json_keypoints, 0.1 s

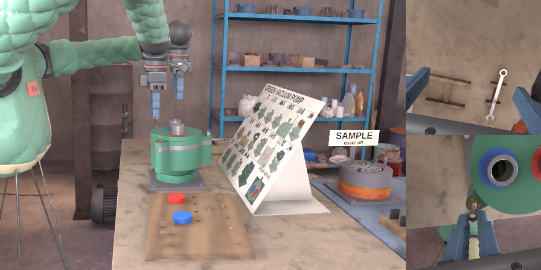R 514 -120 179, 0 0 -100, 16 -99 0, 12. L 593 121 207, 0 0 -100, -6 100 0, 110. Camera 508 -1324 389, 12 97 -22, 99 -11 3
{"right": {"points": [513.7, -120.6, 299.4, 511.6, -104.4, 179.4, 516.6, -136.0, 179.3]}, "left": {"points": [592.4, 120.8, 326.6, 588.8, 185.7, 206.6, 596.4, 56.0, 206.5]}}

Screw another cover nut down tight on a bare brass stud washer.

{"right": {"points": [513.5, -120.9, 297.1, 511.7, -107.2, 177.2, 515.9, -134.1, 177.1]}, "left": {"points": [592.4, 121.2, 326.6, 588.7, 186.0, 206.6, 596.3, 56.2, 206.6]}}
